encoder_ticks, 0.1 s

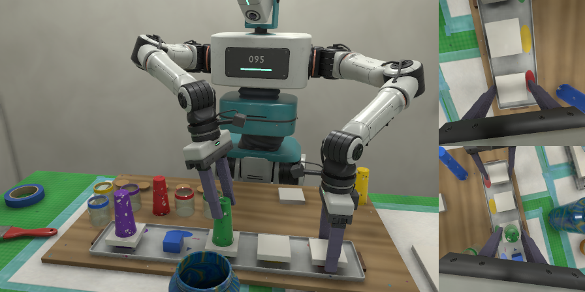R joints 100 8 -113 60 -62 64 -31, 587 -2 149, 7 25 -97, 97 -26 0, 52. L joints 91 32 -112 70 -81 70 -48, 563 239 51, 0 0 -100, -99 -11 0, 90. Torso joints 346. Base. Camera 1232 147 562, -90 -22 -37, -24 97 0
3191,2144,761,2727,1343,2778,1697,52,3085,2412,774,2843,1121,2849,1505,90,346,0,0,2048

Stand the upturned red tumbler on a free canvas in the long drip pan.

3194,2145,762,2728,1344,2780,1698,52,3091,2415,776,2848,1122,2855,1507,90,346,0,0,2048
